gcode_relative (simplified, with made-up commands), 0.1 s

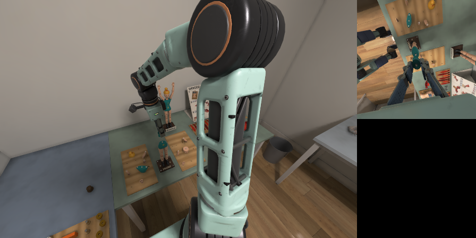R 457 -14 296, 1 -14 -99, 100 0 1, 24. Base. Camera -3 100 766, 70 -32 -64, -41 -91 0

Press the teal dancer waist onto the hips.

G91 G1 X0.0 Y0.0 Z0.0 A0.0 B0.0 C0.0 S0.0
